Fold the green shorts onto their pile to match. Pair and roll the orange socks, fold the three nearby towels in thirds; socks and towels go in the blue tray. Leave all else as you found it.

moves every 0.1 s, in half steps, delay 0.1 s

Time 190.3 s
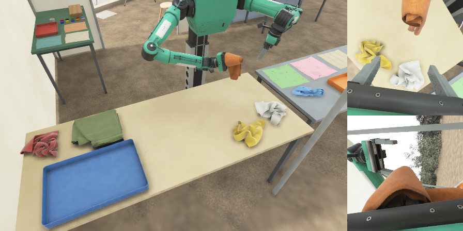C546 R599668534587469462523594476005e463657551 L623653523476597511542500591090e684625593

R500498500
hold
hold
hold
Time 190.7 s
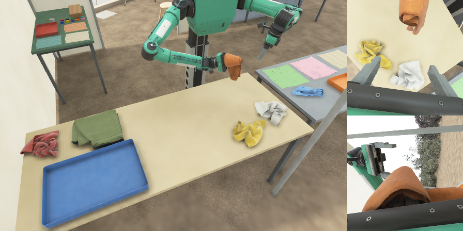C546 R599668534587469461523595477005e463656551 L623653523476597511542500591090e684625593

hold
hold
hold
hold
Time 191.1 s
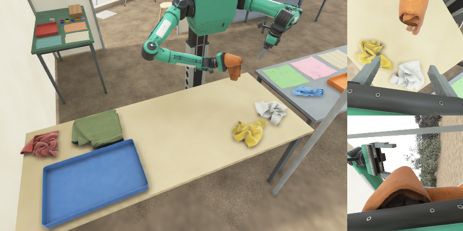C546 R599668534587469461523595477005e463656551 L623653523476597511542500591090e684625593

hold
hold
hold
hold
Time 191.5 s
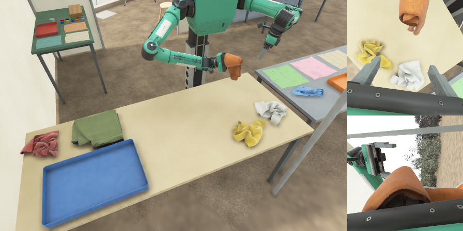C546 R599668534587469461523595477005e463656551 L623653523476597511542500591090e684625593

hold
hold
hold
hold
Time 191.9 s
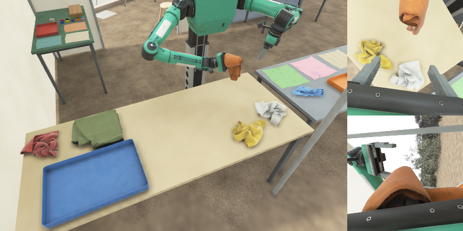C546 R599668534587469461523595477005e463656551 L623653523476597511542500591090e684625593

hold
hold
hold
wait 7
R500498503521494491500
